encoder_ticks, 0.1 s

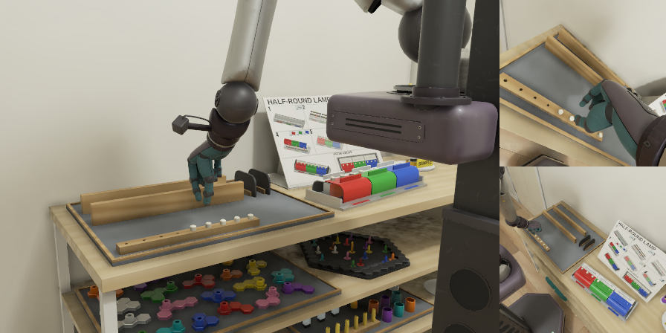R joints -40 52 10 118 64 -38 -21, 393 274 93, 0 0 -100, 100 -1 0, 10, tips 15 29 124, 15 65 126, 6 44 74, -9 40 66, -22 39 60. Torso joints 772. Base. Camera -440 708 369, 81 -54 -22, -55 -83 1
1589,2642,2164,3390,2772,1619,1803,10,15,29,124,15,65,126,6,44,74,-9,40,66,-22,39,60,772,0,0,2048

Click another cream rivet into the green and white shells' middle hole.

1558,2717,2169,3325,2784,1599,1815,10,15,29,124,15,64,126,6,44,73,-10,40,65,-21,39,59,772,0,0,2048
